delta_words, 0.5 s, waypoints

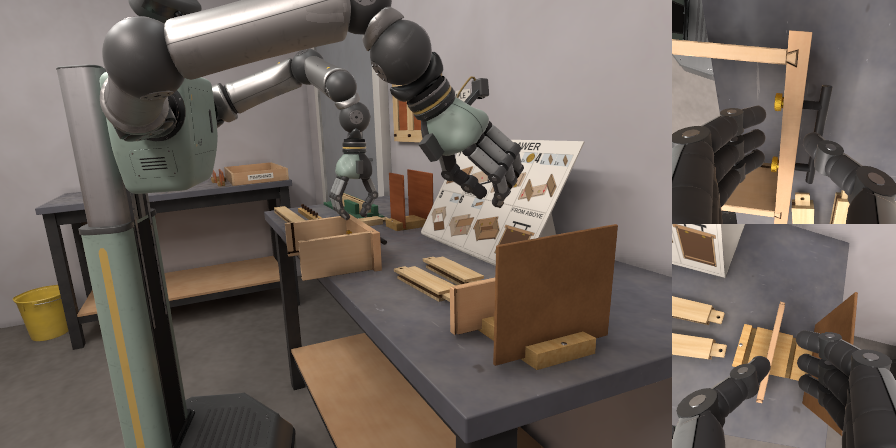R 217 110 643, 56 81 20, 55 -18 -82, 24, tips 0 -22 145, 23 20 146, 0 20 147, -23 20 147. L 29 227 1114, -7 100 -2, 96 8 26, 34, tips 0 27 145, 23 -25 147, 0 -25 147, -23 -25 147. Base. Camera 1141, -2 22 97, 100 7 0

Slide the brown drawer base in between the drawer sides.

R right 44 down 7 near 80 tipaway 10 cw 17 tipright 1 open 1t500500500i500500500m500500500r500500500 L right 0t500500500i500500500m500500500r500500500 B500500500
